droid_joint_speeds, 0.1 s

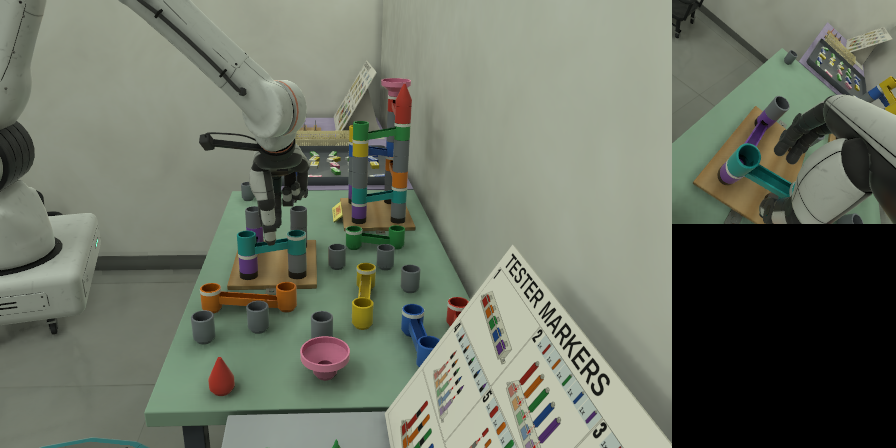R joints 13 17 117 28 66 -140, 520 33 125, 1 0 -100, 19 98 0, 60, tips 21 26 177, 34 107 178, 9 107 178, -14 58 94, -31 56 84. Torso joints 528. Base. Camera 360 -988 556, 26 89 -38, 96 -28 0

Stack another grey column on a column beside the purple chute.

[0.44, -0.13, -0.03, -0.35, 0.40, -0.24, 0.54, 0.000, 0.000, 0.000, 0.000, 0.000, 0.000, 0.000, 0.000, 0.000, 0.000, 0.000, 0.000, 0.000, 0.000, 0.000, 0.000, 0.000, 0.000, 0.00]
